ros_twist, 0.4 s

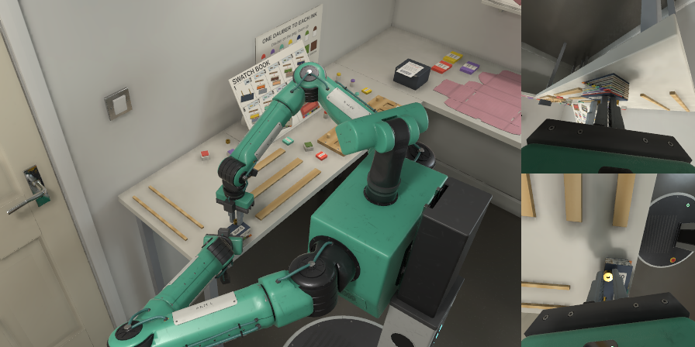R 489 29 855, -1 0 -100, -98 -18 1, 16. L 464 100 854, 42 -67 -61, 85 53 -1, 4. Base. Camera -232 839 2055, 45 -58 -68, -79 -61 0

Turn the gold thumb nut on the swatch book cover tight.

right_twist: {linear: {x: 0.000, y: 0.000, z: 0.000}, angular: {x: 0.00, y: 0.00, z: -0.04}}
right_gripper: {position: 0.026}
left_twist: {linear: {x: 0.000, y: 0.000, z: 0.000}, angular: {x: 0.00, y: 0.00, z: 0.00}}
left_gripper: {position: 0.007}
cmd_vel: {linear: {x: 0.000, y: 0.000}, angular: {z: 0.000}}
